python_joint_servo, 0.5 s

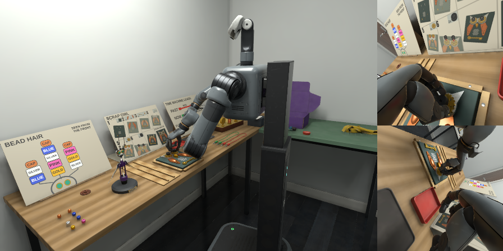R joints 65 85 -89 121 103 -22 -70, 520 -204 918, 44 1 -90, -8 100 -3, 29, tips 17 15 108, 27 77 109, 6 44 74, -13 40 67. L joints 19 24 -61 110 -8 -108 105, 454 69 857, 1 -2 -100, -74 -68 0, 20, tips 16 -28 123, 25 -64 125, 6 -65 125, -13 -40 67. Torso joints 711. Base. Camera -272 1169 1378, 47 -84 -28, -88 -48 -4
right.servo_j([1.127, 1.486, -1.545, 2.115, 1.803, -0.381, -1.219])
right.gripper.move(0.029)
right.move_thumb(0.017, 0.015, 0.108)
right.move_index(0.027, 0.077, 0.109)
right.move_middle(0.006, 0.044, 0.074)
right.move_ring(-0.013, 0.040, 0.067)
left.servo_j([0.332, 0.410, -1.062, 1.928, -0.147, -1.880, 1.824])
left.gripper.move(0.020)
left.move_thumb(0.016, -0.028, 0.123)
left.move_index(0.025, -0.064, 0.125)
left.move_middle(0.006, -0.065, 0.125)
left.move_ring(-0.013, -0.040, 0.067)
torso.move(0.711)
base.move(0.000, 0.000, 0.000)

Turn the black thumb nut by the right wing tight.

right.servo_j([1.127, 1.487, -1.546, 2.118, 1.800, -0.380, -1.216])
right.gripper.move(0.028)
right.move_index(0.026, 0.077, 0.109)
right.move_middle(0.006, 0.043, 0.074)
right.move_ring(-0.013, 0.041, 0.066)
left.servo_j([0.333, 0.436, -1.078, 1.948, -0.151, -1.853, 1.788])
left.gripper.move(0.003)
left.move_thumb(0.018, -0.039, 0.120)
left.move_index(0.025, -0.056, 0.123)
left.move_middle(0.006, -0.058, 0.122)
left.move_ring(-0.013, -0.040, 0.064)
